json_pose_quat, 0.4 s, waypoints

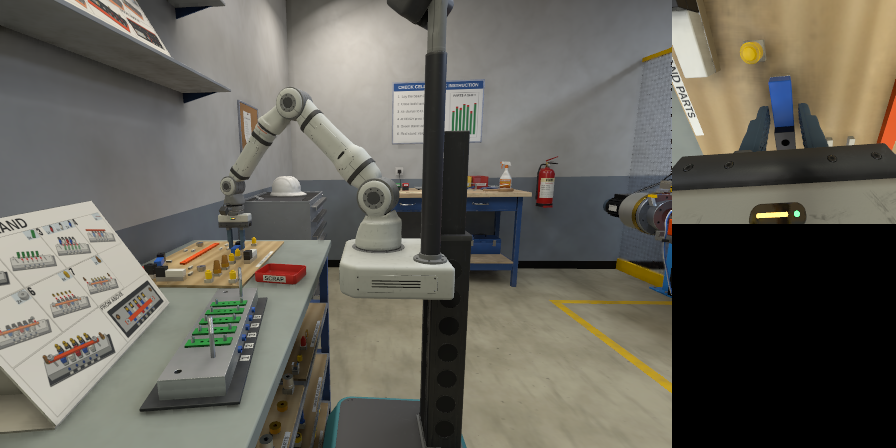R 580 -145 41, 0 0 -100, 100 4 0, 32. Base. Camera 89 1102 347, 9 -98 -18, -100 -9 -2
{"arm": {"position": [0.580, -0.145, 0.041], "rotation": [0.001, -0.692, -0.722, -0.001], "gripper": 0.032}, "base": [0.000, 0.000, 0.000]}

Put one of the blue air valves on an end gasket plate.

{"arm": {"position": [0.580, -0.145, 0.035]}}
